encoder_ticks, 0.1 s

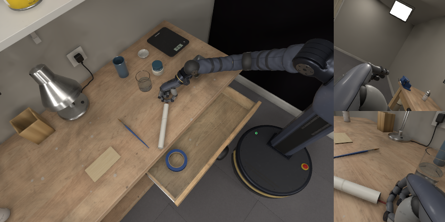R joints -19 41 44 95 49 -57 34, 418 -641 156, 41 23 -88, 59 -81 7, 0, tips 17 40 106, 19 51 108, 7 44 65, -10 41 58, -22 42 53. L joints 32 22 -13 125 33 -57 77, 572 91 473, 42 -88 -24, -89 -35 -29, 96, tips 15 12 123, 21 -106 124, 4 -106 125, -13 -107 122, -28 -104 102. Torso joints 698. Camera 759 -241 1029, -31 -37 -88, -68 73 -7
1829,2519,2547,3132,2602,1402,2432,0,17,40,106,19,51,108,7,44,65,-10,41,58,-22,42,53,2415,2299,1905,3474,2425,1400,2920,96,15,12,123,21,-106,124,4,-106,125,-13,-107,122,-28,-104,102,698

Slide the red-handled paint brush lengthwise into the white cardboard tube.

1873,2520,2493,3142,2551,1395,2482,0,18,46,103,20,45,104,7,45,63,-10,42,56,-21,41,51,2416,2299,1904,3474,2425,1400,2921,96,15,12,123,21,-106,124,4,-106,125,-13,-107,122,-28,-104,102,698
